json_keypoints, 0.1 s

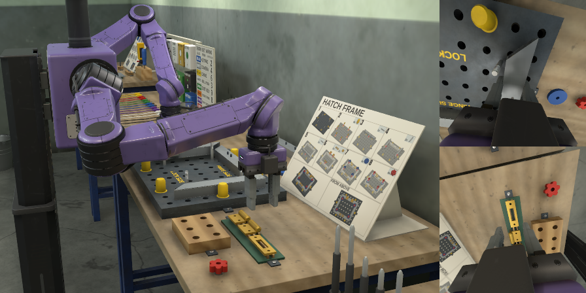R 385 -527 942, 0 0 -100, -100 -4 0, 43. L 325 123 885, 0 0 -100, -4 100 0, 40. Base. Camera -29 -1551 1384, 28 92 -27, 95 -30 -1
{"right": {"points": [384.3, -526.5, 1061.8, 416.0, -525.6, 941.9, 353.2, -528.2, 941.7]}, "left": {"points": [325.1, 123.4, 1005.1, 323.6, 153.3, 885.1, 326.1, 93.5, 885.1]}, "base": [0.0, 0.0, 0.000]}

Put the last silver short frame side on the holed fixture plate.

{"right": {"points": [384.0, -526.6, 1061.9, 415.8, -525.7, 942.0, 353.0, -528.3, 941.8]}, "left": {"points": [326.6, 124.4, 999.6, 325.9, 149.4, 879.6, 328.1, 99.6, 879.6]}, "base": [-0.2, 0.0, 0.000]}
